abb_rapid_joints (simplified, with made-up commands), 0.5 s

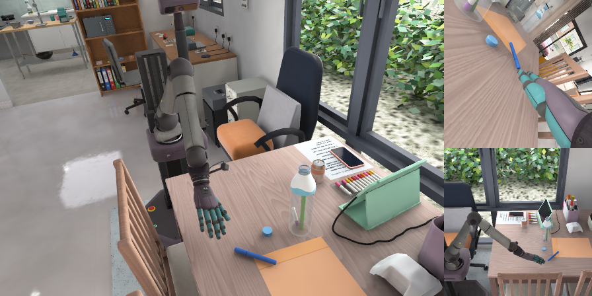R joints -20 37 -20 99 25 0 -24, 656 24 8, 16 -19 -97, 99 8 15, 30, tips 56 104 74, 26 144 97, 4 153 102, -17 145 97, -39 123 85. Torso joints 482. Camera 1396 -120 780, -82 24 -53, 33 94 -8
MoveAbsJ [-20.1,37.0,-20.2,99.4,24.7,-0.5,-23.6], v10, fine, tool0;
g_MoveTo 29.9;
Set_thumb [55.5,103.6,74.4];
Set_index [26.4,143.6,96.7];
Set_middle [4.3,153.4,101.7];
Set_ring [-17.4,145.2,97.2];
Set_little [-39.5,122.7,85.2];
Set_torso [482.0];

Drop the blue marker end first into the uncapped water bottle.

MoveAbsJ [-25.8,31.9,-28.0,97.7,23.8,7.8,-22.4], v150, fine, tool0;
g_MoveTo 30.1;
Set_index [26.3,143.5,96.8];
Set_middle [3.9,153.2,102.0];
